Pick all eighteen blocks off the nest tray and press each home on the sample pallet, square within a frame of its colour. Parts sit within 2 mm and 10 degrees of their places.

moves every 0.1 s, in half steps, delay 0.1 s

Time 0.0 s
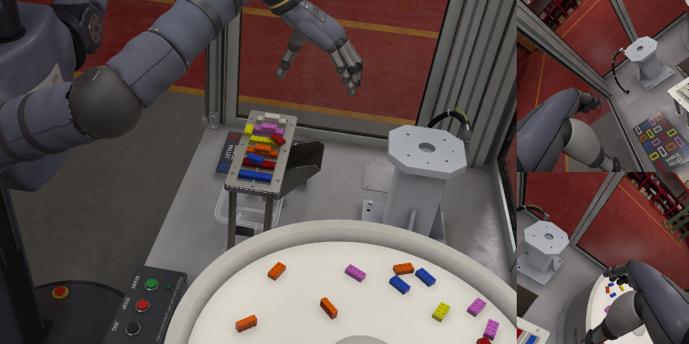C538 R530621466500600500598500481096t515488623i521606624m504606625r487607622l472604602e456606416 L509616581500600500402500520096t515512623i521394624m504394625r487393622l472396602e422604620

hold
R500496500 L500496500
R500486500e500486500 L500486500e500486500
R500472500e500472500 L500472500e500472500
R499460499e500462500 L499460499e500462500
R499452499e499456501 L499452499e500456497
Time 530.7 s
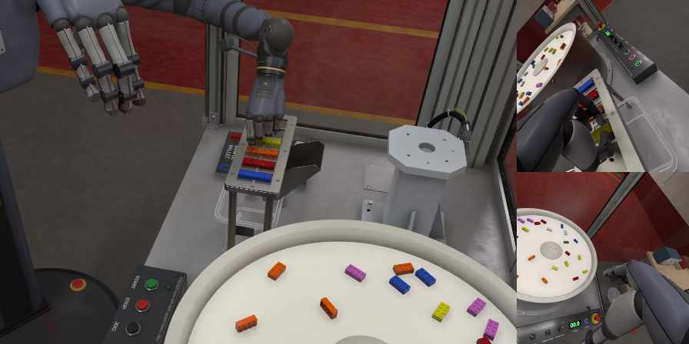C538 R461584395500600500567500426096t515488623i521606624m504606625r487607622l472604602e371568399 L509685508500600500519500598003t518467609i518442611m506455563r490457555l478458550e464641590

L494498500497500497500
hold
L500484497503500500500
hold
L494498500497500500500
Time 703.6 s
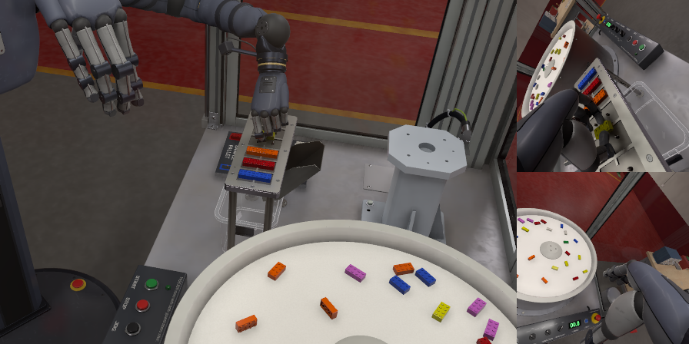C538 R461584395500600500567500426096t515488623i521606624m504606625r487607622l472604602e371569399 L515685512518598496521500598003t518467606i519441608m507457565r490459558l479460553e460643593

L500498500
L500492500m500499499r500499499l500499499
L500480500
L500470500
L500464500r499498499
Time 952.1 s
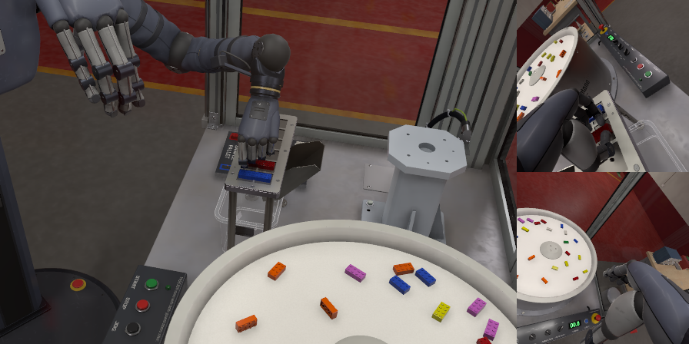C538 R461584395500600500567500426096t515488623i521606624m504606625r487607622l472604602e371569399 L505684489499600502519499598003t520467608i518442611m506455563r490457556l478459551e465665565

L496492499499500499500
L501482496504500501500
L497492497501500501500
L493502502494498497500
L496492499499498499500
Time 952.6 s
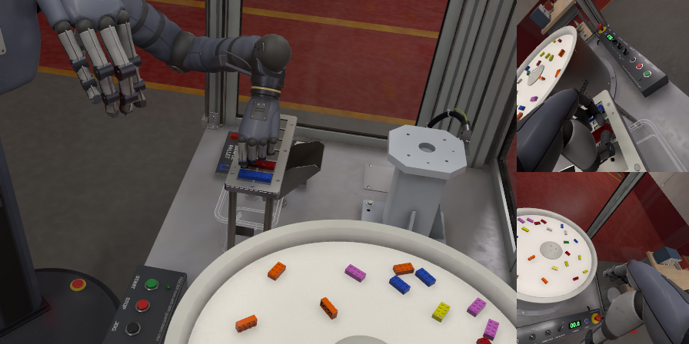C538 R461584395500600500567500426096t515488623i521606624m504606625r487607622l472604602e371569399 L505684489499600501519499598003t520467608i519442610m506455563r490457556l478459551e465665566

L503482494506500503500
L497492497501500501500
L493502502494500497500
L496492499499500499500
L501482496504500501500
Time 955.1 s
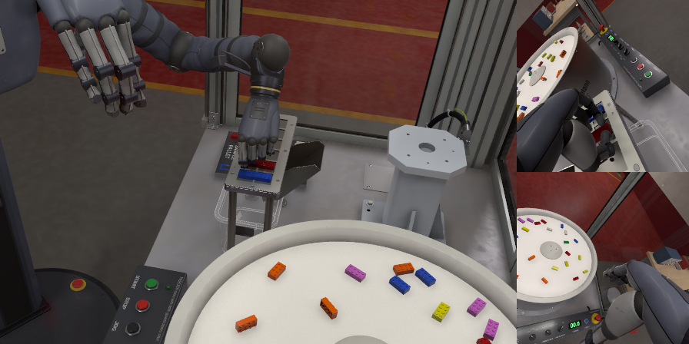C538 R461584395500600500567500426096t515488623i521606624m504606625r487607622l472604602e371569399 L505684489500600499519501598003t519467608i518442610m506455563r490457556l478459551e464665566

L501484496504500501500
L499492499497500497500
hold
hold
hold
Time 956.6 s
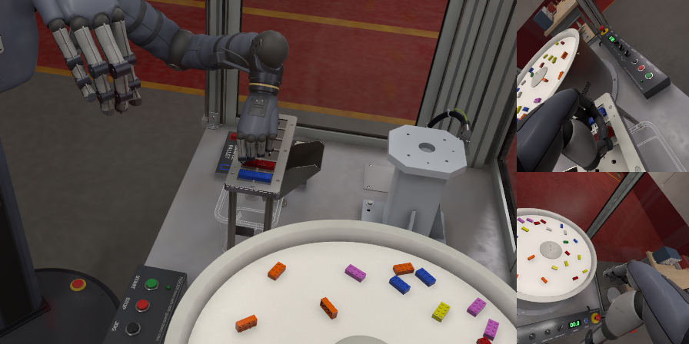C538 R460584395500600500567500426096t515488623i521606624m504606625r487607622l472604602e371569399 L505682488499600501519499598000t520459605i520450606m507455563r490457556l478459551e466664565

Lt499494496i501506497m500501507r500501507l500501505
Lt502485490i504515490m500499499r500499499l500500499
L497492503497500500500t502484489i504516489m500500498r500500498
L497474506489500501500t501492493i502506494
L498462509483500501500t500505499i500492499m500500502r500500502l500500502
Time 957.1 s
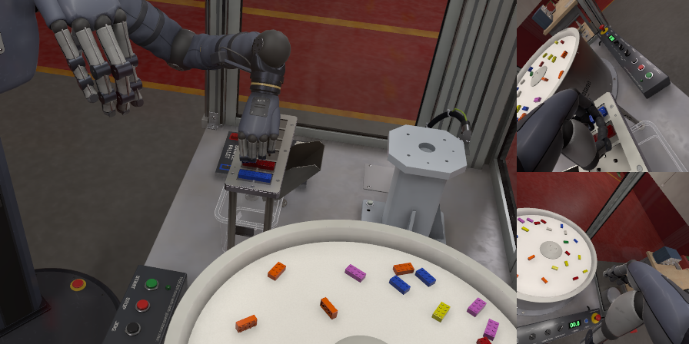C538 R460584395500600500567500426096t515488623i521606624m504606625r487607622l472604602e371569399 L505682488499600501519500598000t518459606i519450607m507457571r490459563l479461557e466664566

L497474506487500502500t499513501i498485501r500500502l500500502
L499492501494500500500t499513502i498485502m499500502r500500502
Lm499500502r500500502l500500501
Li500497500r500500501
hold
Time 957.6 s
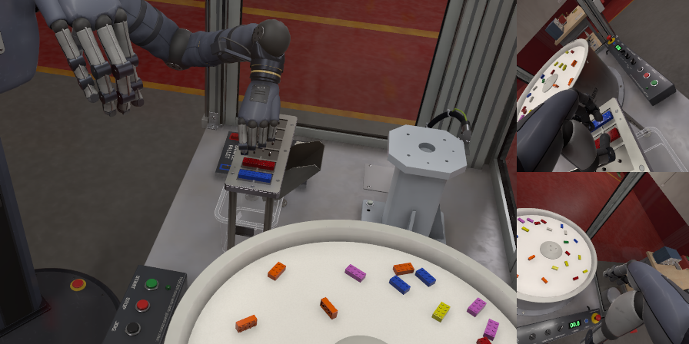C538 R461584395500600500567500426096t515488623i521606624m504606625r487607622l472604602e371569399 L505677489499600492519508598011t517472606i518434607m506457574r490460565l478461559e464664567

R500500500 Lt500499500i500501500
L500512500
L501532499501500501500
L501540499i500501500
L500534500
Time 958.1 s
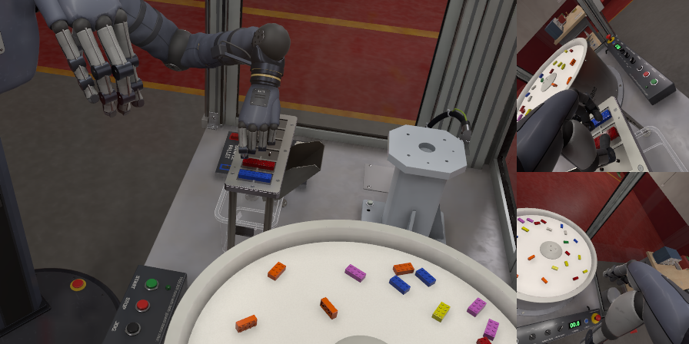C538 R461584395500600500567500426096t515488623i521606624m504606625r487607622l472604602e371569399 L505680489498600492519508598011t517471606i518434607m506457574r490460566l478461559e463665567

L500526500
L500520500
L500512500
L499508501
hold
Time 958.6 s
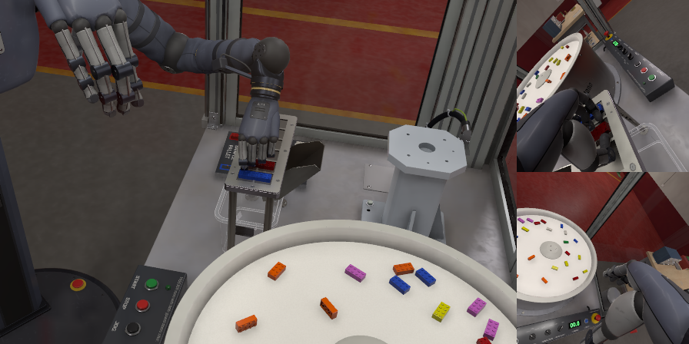C538 R460584395500600500567500426096t515488623i521606624m504606625r487607622l472604602e371569399 L505686489498600492519508598010t517471606i518434607m506457574r490460566l478461559e461667567

hold
Lt500499500i500501501
Lt500496500i500504501
hold
Lt500496500i500505500
Li501505500
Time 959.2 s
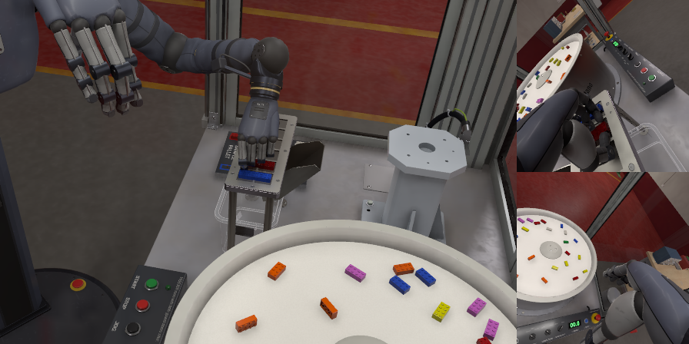C538 R460584395500600500567500426096t515488623i521606624m504606625r487607622l472604602e371569399 L505686489499600492519508598006t518468606i518437608m506457574r490460566l478461559e461667567

Lt499500500i500501500
Lt500497497i501505497m500500499r500500499
Lt501489493i502512492m500500497r500500497l501500498
Lt502481489i504519488
Lm501500497r500500497l501499497
Lt502480488i504520488m501500497r500500497
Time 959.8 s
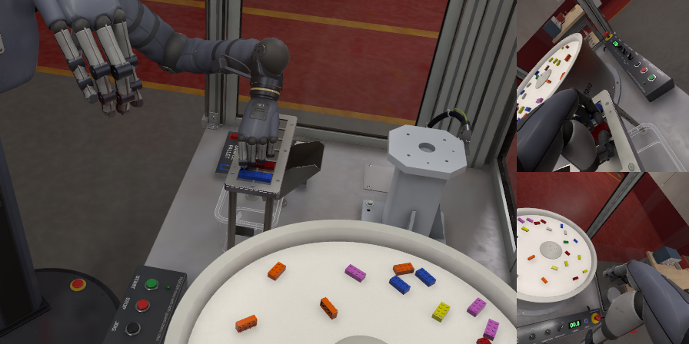C538 R460584395500600500567500426096t515488623i521606624m504606625r487607622l472604602e371569399 L505686489498600492519508598003t518467606i518440607m506457571r490460563l479461557e461667567

Lm500500497r500500497l500500498
Lm500500497r500500497l500500498
Lt502479487i504520487m500500497r500500497l500500498
hold
Lm500500497r500499498l500499498
hold
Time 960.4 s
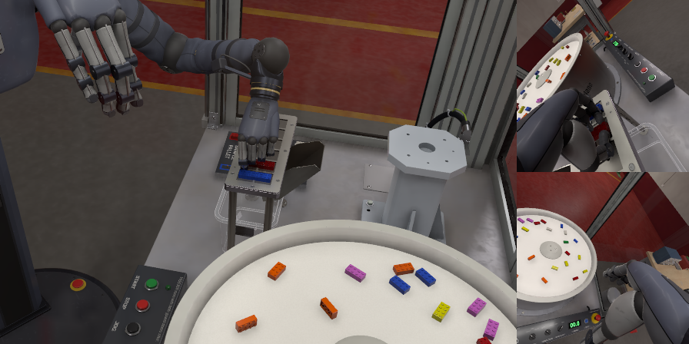C538 R460584395500600500567500426096t515488623i521606624m504606625r487607622l472604602e371569399 L505686489499600492519508598003t518466606i518440608m507457566r490460558l479460553e461667567

hold
Lm500499499r499499499l500499498
L500504500
L500502500
Lm500499499r500499499
L500500500
hold
L500498500t503480487
Lt502484490i503516490m500500499r500499499
L501496499503500500500t501488493i502512493m500499498l500499499
Lt501491495i501510495m500499499
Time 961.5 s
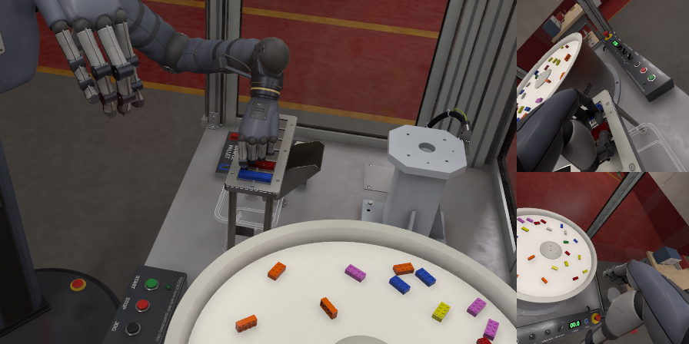C538 R461584395500600500567500426096t515488623i521606624m504606625r487607622l472604602e371569399 L505686489498600493519508598004t518467606i519440608m507455562r490457556l478458551e461667567

L500496500504500498500
L500494500t501488493i502512493m500501501l500501501
L500494500504500498500t501486492i503514491
Lt502483490i504516489
L500494500503500500500t502481489i504518488
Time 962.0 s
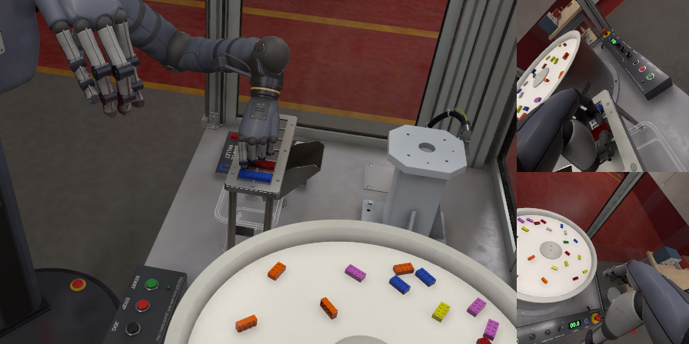C538 R461584395500600500567500426096t515488623i521606624m504606625r487607622l472604602e371569399 L505686489499600496519504598004t518467606i518440608m507455562r490457555l478458550e463666567

L499494499503500500500t502480487i504520486l501500500
L499492499
L499492499501500499500t503477486i505522485
L499492499504500498500
L499492499
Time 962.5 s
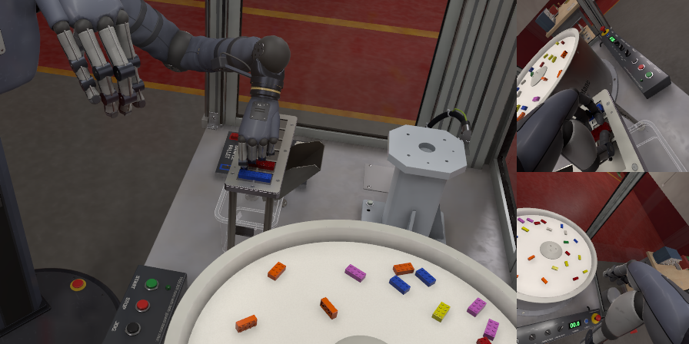C538 R461584395500600500567500426096t515488623i521606624m504606625r487607622l472604602e371569399 L505685489499600498519502598003t519467607i519441609m507455562r490457555l478458550e463665567

L500492500
L500492500t502477484
L499490499
hold
L499488499
L499488499501500499500
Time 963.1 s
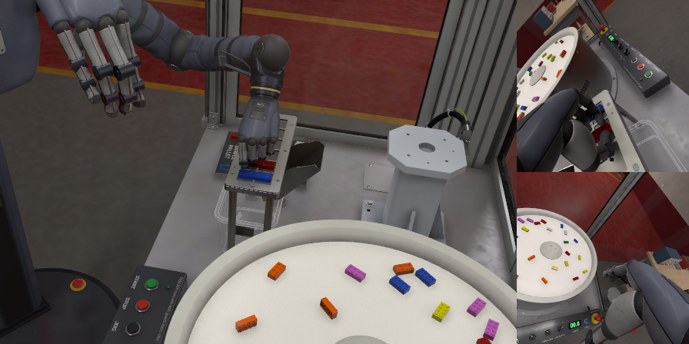C538 R461584395500600500567500426096t515488623i521606624m504606625r487607622l472604602e371569399 L505685489499600500519500598003t519467608i518441610m507455562r490457555l478458550e464664566

L499486499
L501484499501500501500
L503484497
L499490499
L492500503496498496500
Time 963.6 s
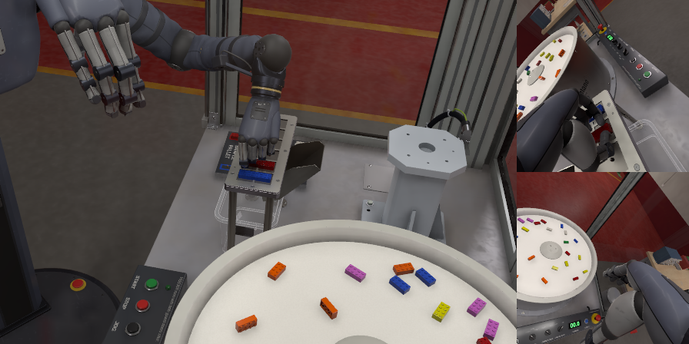C538 R461584395500600500567500426096t515488623i521606624m504606625r487607622l472604602e371569399 L505684489498600502519499598003t519467609i518442610m507455562r490457555l478458550e465664566

L496496502497500497500
L501486499503500503500
L499490499501500501500
L493500502497500497500
L494496500
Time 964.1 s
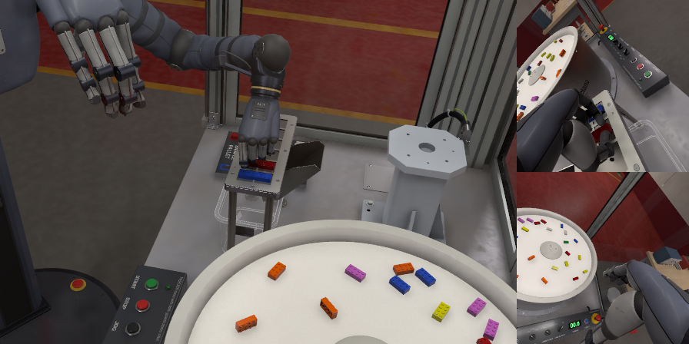C538 R461584395500600500567500426096t515488623i521606624m504606625r487607622l472604602e371569399 L505684489499600500519500598003t519467608i518442610m507455562r490457555l478458550e465664566

L503484497503500503500
L499488499503500503500
L493500502497500497500
L494494500497500497500
L503482497504500501500
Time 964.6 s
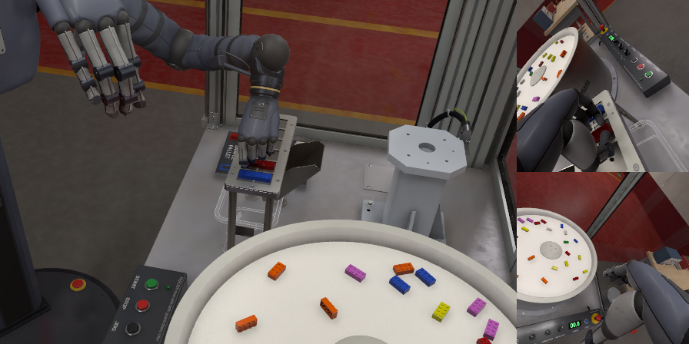C538 R461584395500600500567500426096t515488623i521606624m504606625r487607622l472604602e371569399 L505684489500600499519501598003t518467608i518441610m507455562r490457555l478458550e464664567

L499488499503500503500
L492500503497500497500
L494494500
L503480497504500501500
L499486499501500501500
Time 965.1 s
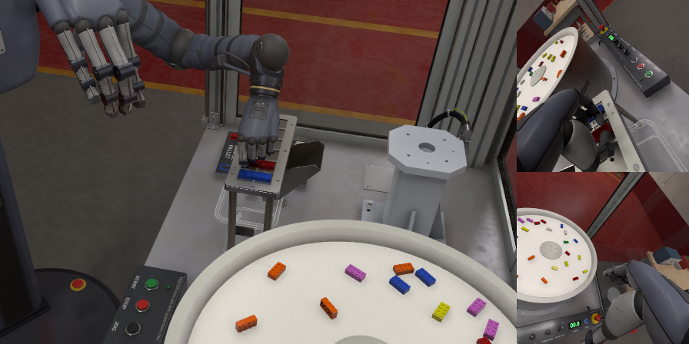C538 R461584395500600500567500426096t515488623i521606624m504606625r487607622l472604602e371569399 L505684489500600501519499598003t519467608i518442610m507455562r490457555l478458550e464664567

L493500502494500497500t502475482i506523481
L494494500497500497500
L503480497504500501500
L500486497
L493500502496498499500t502474482i506524481e487510502
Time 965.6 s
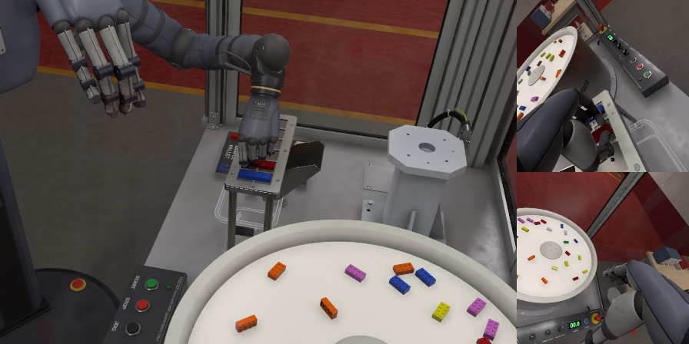C538 R461584395500600500567500426096t515488623i521606624m504606625r487607622l472604602e371569399 L505684489499600502519498598003t519467609i518442611m507455562r490457555l478458550e465663567

L496494502497498497500
L503480497504500501500
L500486497
L493502502496500499500
L496496502
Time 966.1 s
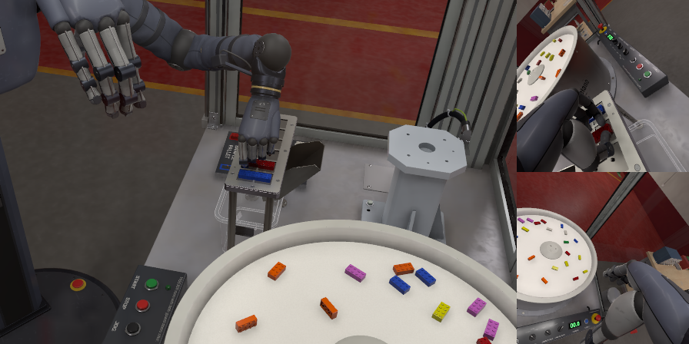C538 R461584395500600500567500426096t515488623i521606624m504606625r487607622l472604602e371569399 L505684489499600502519499598003t519467610i518442611m507455562r490457555l478458550e465664566

L503482497503500500500
L500488497
L493502502497500497500
L496496502
L503482497504500501500
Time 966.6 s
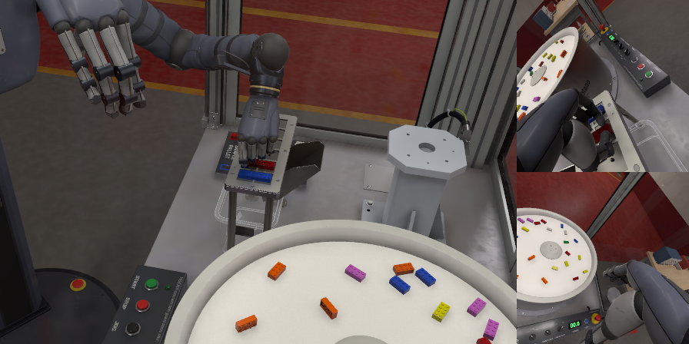C538 R461584395500600500567500426096t515488623i521606624m504606625r487607622l472604602e371569399 L505684489500600500518500598003t518467609i518442612m507455562r490457555l478458550e464664567

L500488497503500503500
L493502502496500499500
L496496502497500497500
L503482497504500501500
hold
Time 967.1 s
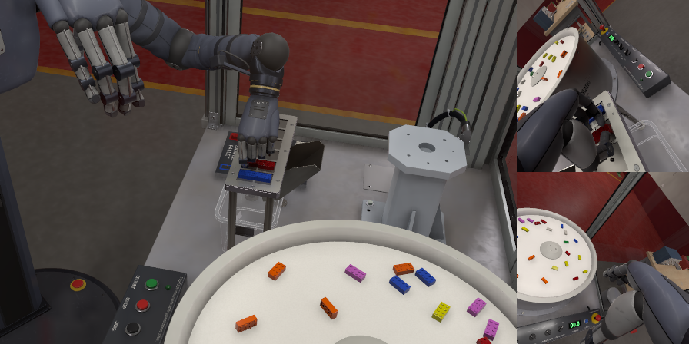C538 R461584395500600500567500426096t515488623i521606624m504606625r487607622l472604602e371569399 L505684489500600501519499598003t518467610i518442612m507455562r490457555l478458550e465664567

L500490500499500499500
L499492501
hold
hold
L495500503497500500500
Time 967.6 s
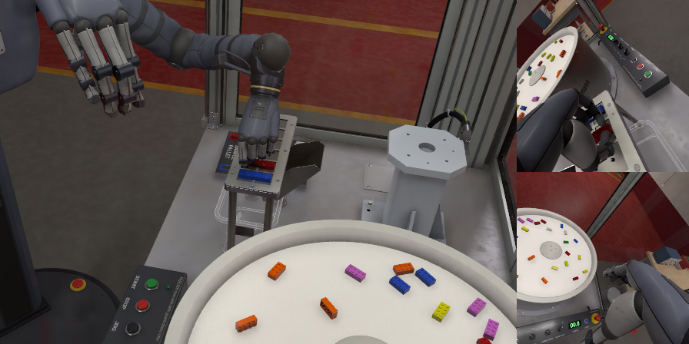C538 R461584395500600500567500426096t515488623i521606624m504606625r487607622l472604602e371569399 L505684489499600501519499598003t518467610i518442612m507455562r490457555l478458550e465664567

L492502503496500499500
L497490500501500501500
L503480497506500503500
L499490499501500499500
L492502503496500496500
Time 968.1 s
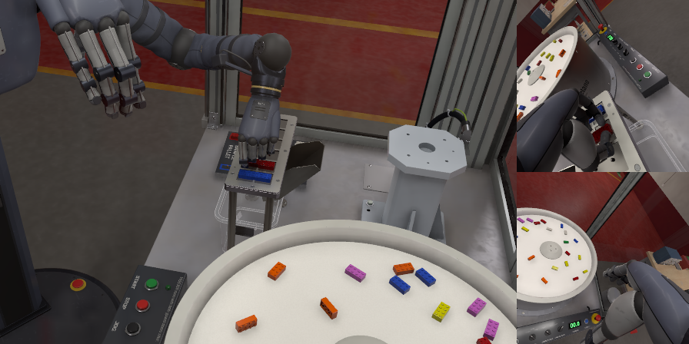C538 R461584395500600500567500426096t515488623i521606624m504606625r487607622l472604602e371569399 L505684489498600502519498598003t519467610i518442612m507455562r490457555l478458550e466663566

L497490500499500499500
L503480497504500504500
L499490499501500501500
L492502503496500496500
L497490500497500497500
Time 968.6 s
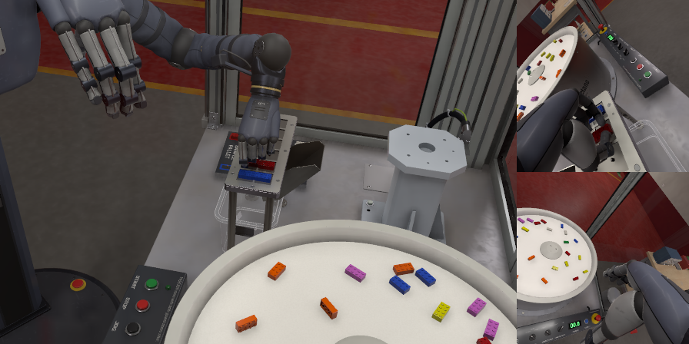C538 R461584395500600500567500426096t515488623i521606624m504606625r487607622l472604602e371569399 L505684489499600501519499598003t518467610i518442612m507455562r490457555l478458550e466663567

L503480497504500501500
L499490499501500501500
L492502503494500497500
L497490500499500499500
L503480497506500503500
